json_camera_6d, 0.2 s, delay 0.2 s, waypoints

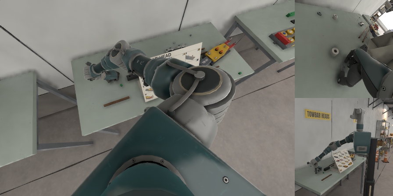R -262 -146 841, 1 36 93, 81 -55 20, 18, tips 17 23 107, 17 70 108, 6 43 74, -10 40 66, -21 39 59. Base. Head -49 69. Camera 732, 0 -36 -93
{"arm": {"position": [-0.262, -0.146, 0.841], "rotation": [-0.585, -0.752, 0.303, 0.811, -0.550, 0.202], "gripper": 0.018, "thumb": [0.017, 0.023, 0.107], "index": [0.017, 0.070, 0.108], "middle": [0.006, 0.043, 0.074], "ring": [-0.010, 0.040, 0.066], "little": [-0.021, 0.039, 0.059]}, "base": [0.000, 0.000, 0.000], "head": [-0.859, 1.200]}

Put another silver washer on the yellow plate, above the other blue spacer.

{"arm": {"position": [-0.261, -0.143, 0.846], "rotation": [-0.577, -0.758, 0.304, 0.816, -0.542, 0.199], "gripper": 0.017, "thumb": [0.017, 0.026, 0.107], "index": [0.017, 0.068, 0.108], "middle": [0.006, 0.043, 0.074], "ring": [-0.010, 0.040, 0.066], "little": [-0.021, 0.038, 0.058]}, "base": [0.000, 0.000, 0.000], "head": [-0.858, 1.200]}
